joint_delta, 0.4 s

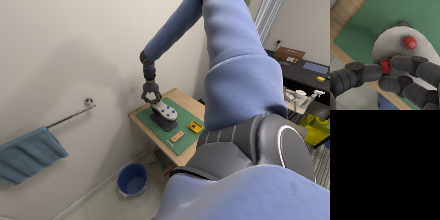R joints -52 130 11 100 -39 15 -83, 688 -605 164, 0 0 -100, -83 -56 0, 2, tips 0 -15 160, 15 17 161, -15 2 157. Torso joints 829. Base. Head -50 44. Camera 109 -71 848, 46 -55 -70, -76 -65 0

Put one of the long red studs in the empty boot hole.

R473460575487433484899498t500507496i500488494m500500500 B500500500
